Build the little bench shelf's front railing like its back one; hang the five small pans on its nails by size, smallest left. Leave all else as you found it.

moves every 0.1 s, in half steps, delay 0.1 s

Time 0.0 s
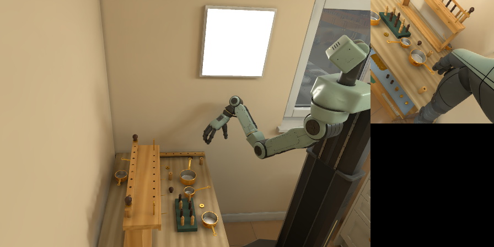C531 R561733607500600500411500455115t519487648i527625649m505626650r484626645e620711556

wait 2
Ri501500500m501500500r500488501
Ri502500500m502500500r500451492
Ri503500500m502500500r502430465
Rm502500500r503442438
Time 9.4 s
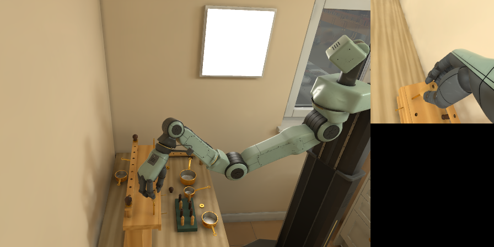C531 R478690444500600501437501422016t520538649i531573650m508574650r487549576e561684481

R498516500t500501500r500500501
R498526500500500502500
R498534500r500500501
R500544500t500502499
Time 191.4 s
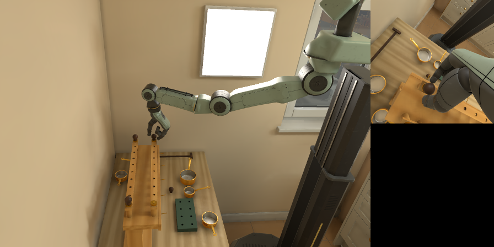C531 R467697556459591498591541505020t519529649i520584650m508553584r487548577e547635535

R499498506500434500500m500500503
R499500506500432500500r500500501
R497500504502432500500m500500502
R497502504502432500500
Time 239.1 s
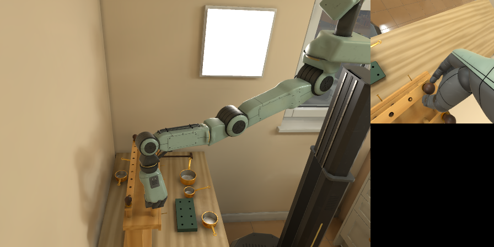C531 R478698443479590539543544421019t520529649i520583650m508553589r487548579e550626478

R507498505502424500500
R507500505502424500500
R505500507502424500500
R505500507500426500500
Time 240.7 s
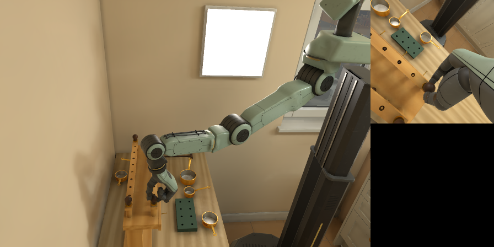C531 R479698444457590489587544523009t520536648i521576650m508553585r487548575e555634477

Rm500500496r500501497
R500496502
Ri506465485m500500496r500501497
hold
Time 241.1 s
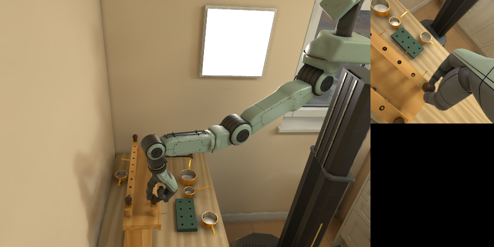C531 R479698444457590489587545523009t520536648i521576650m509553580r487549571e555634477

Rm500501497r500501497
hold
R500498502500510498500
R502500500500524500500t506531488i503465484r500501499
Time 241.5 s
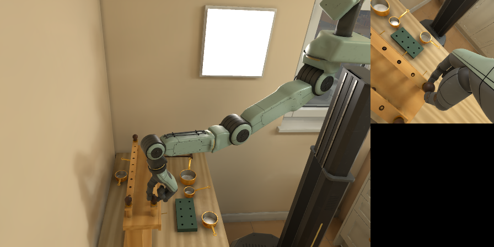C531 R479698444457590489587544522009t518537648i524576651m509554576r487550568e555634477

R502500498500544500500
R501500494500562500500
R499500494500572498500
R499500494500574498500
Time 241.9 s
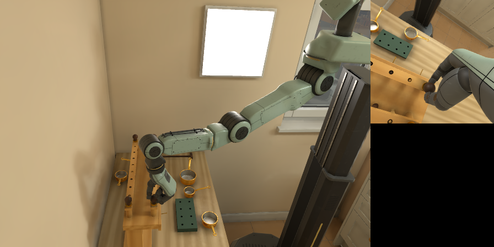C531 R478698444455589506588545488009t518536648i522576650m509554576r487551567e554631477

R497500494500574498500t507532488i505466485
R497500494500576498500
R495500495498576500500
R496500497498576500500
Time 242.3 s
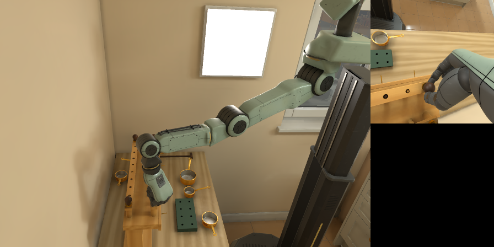C531 R478698444464589527571545446009t518536648i523576650m509554576r487551567e551625477

R496500499498576498500
R496500499498574498500
R496500499498574500500t509532488
R494500499498574500500
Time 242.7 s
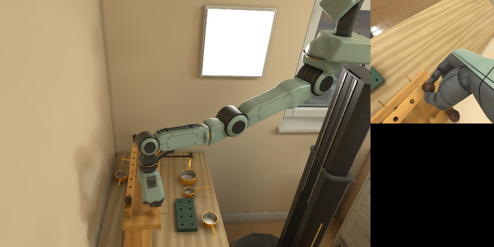C531 R477698444488590543524545414009t518536648i523576650m509554576r487551567e550626479

R494500501498574500500
R496500501498574500500
R496500502498574500500
R496500502498574500500
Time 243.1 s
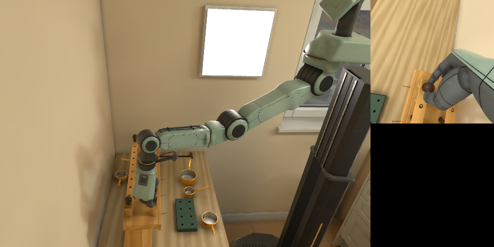C531 R477698444513590542473544415009t520536648i523576650m509554576r487551567e552631481

R498500502498572500500
R498500502500572500500
R499500504500574500500
R499500504498574502500
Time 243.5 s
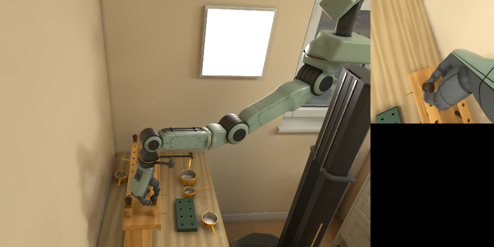C531 R477698445534590529431545443009t520536648i523576650m509554576r487551567e554637482

R501500504498574502500
R501500504500574502500t509533487i504466485
R501500504500572500500
R501500504500572502500
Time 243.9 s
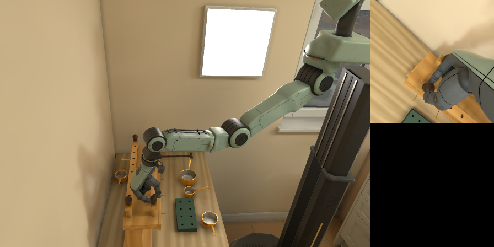C531 R477698445544590506411544489010t521536648i521576650m509554576r487551567e557642483

R502500504500574502500
R502500504500574502500
R502500504500574502500
R504500501502574502500
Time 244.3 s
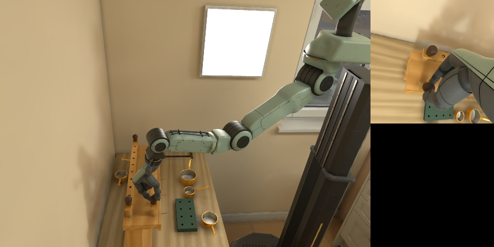C531 R477698446540590480419545538010t522536648i521576650m509554576r487551567e559645483

R504500501502572502500
R504500501502572502500
R504500501502572500500t506532488
R504500501502572500500
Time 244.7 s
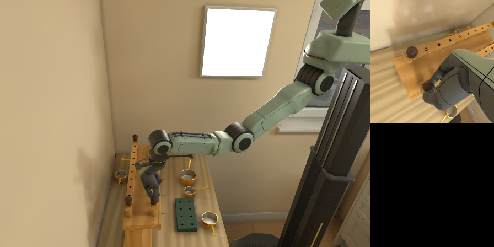C531 R478698446523590462452544576009t522536648i521576650m509554576r487551567e560647482

R504500499502572500500
R506500499502570500500
R506500499502570500500
R506500497504570499500
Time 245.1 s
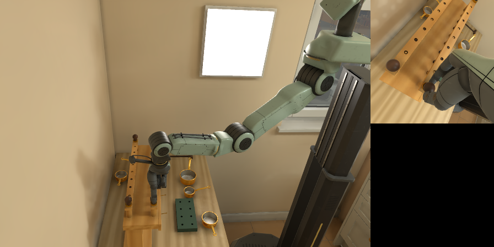C531 R478698445500589455498545589009t521536648i521576650m509554576r487551567e560646480

R504500498504568499500
R504500498502568500500
R504500498500570498500
R504500498500568498500t505530489i506468487
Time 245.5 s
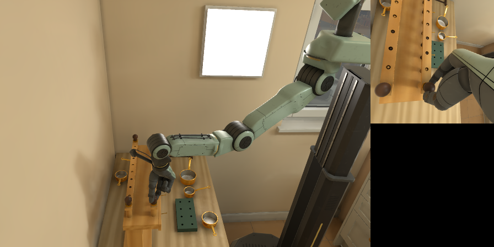C531 R479698445480589460538545581009t521536648i521576650m509554576r487551567e559643478

R504500498502558498500t502515496i502484495
R502500498502546498500t501500500i500500501
R502500500502528498500t501500500i500501500
Rt501499500
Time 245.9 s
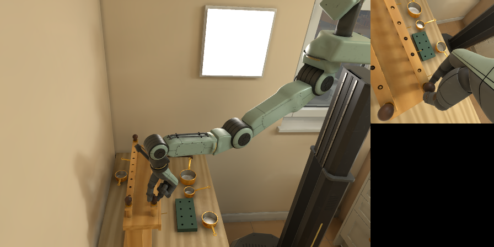C531 R479698445464589474571545554012t520535648i520578651m509554576r487551567e557639477

R500500500500502498500i500500499
Rt501500500i500501500
Rt500496500i499505500m500500501r500499501
Rt499495500i499505500m500498504r500498506
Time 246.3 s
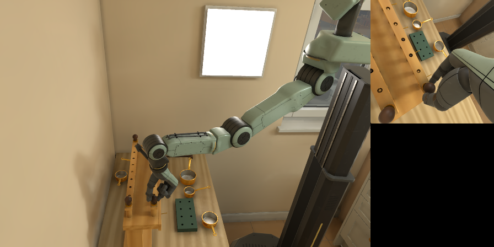C531 R479698445464590475573544552014t521533648i520579650m509554576r487551567e556637477

R500500500500498500500m499500507r500499507
R500498502500486500500t499499500i500500499m499500507r500500508
R498496502500470500500m500500503r500499506
R497498504500452500500i500499500m500500503r500499505
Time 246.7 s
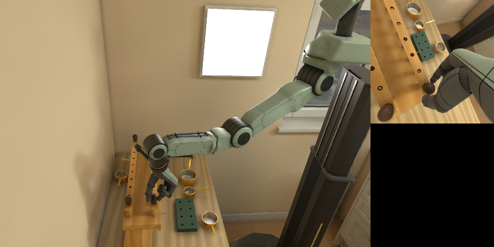C531 R479698445466590472569544558020t520529648i520583650m508553583r487550576e557638477

R497500506500436500500m500500503r500499503
R495500507500430500500
R494500503500430500500m500500503
R494500503500430502500m500500503
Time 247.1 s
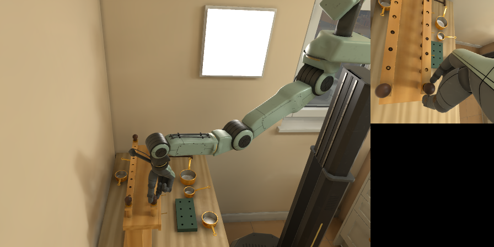C531 R478697445483590459534544583020t520529648i520583650m508553586r487549579e558642478

R494500503500428502500
R492500501500428500500m500500502
R492500499502428500500
R494500499500428500500
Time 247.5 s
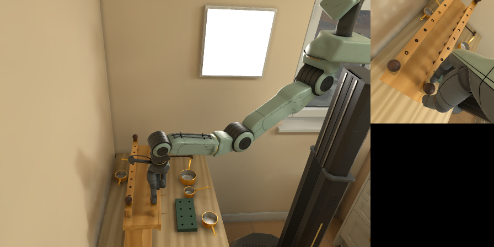C531 R478697446507590457485544589019t520529648i520583650m508553589r487549579e559645480

R494500497500426500500
R494500497500426502500
R493498495500426502500
R495500495500424500500
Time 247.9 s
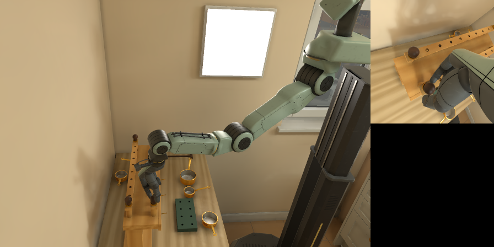C531 R477697445527590466445543571019t520529648i520583650m508553589r487549579e560646481

R495500495498424500500
R495500495498424500500
R497500494500424500500
R499500494500424500500
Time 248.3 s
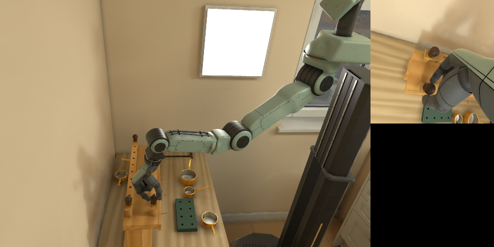C531 R477697445542590486415544528019t520529648i520583650m508553589r487549579e558645483

R501500492500426500500
R501498492500424502500
R501498492498424500500
R503500494498424500500
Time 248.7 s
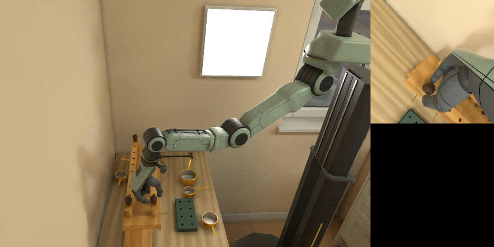C531 R477697444541590516415544470019t520529648i520583650m508553589r487549579e556642483

R503500496500424500500
R503500496500426500500
R505500495500426500500
R507500495500424500500
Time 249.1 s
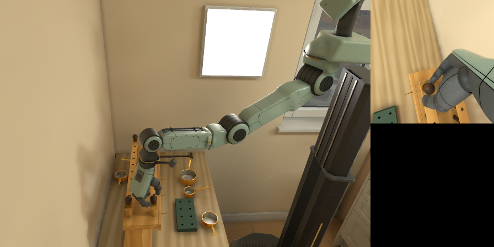C531 R477697444526590535446544428019t520529648i520583650m508553589r487549579e554637482

R508500497500424500500
R506498497500424500500
R508500499500424498500
R508498499500424498500
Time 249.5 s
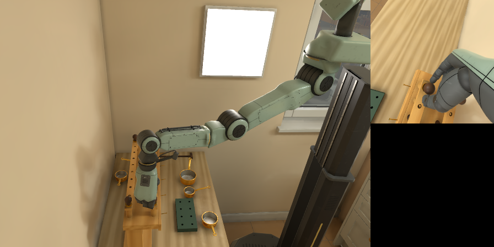C531 R477698444502590544495544410019t520529648i520583650m508553589r487549579e552631480

R508500501500424500500
R508498503500424500500
R509500505500422498500
R507500505500422500500
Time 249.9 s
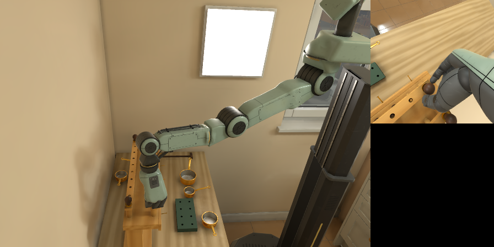C531 R478697443477590538546544423019t520529648i520583650m508553589r487549579e551627478

R507500505500422500500
R507500507502422500500
R505498507502422500500
R505500507502422500500
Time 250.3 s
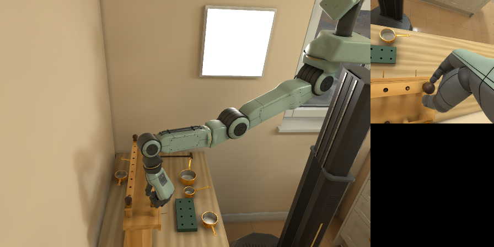C531 R478697444459590518581544463019t520529648i520583650m508553589r487549579e552627477

R501500508502426500500t500501500i500498500
R501500506502440500500t500504500i501494500
R501500504500456500500
R501500504500476500500t500504500i501494500
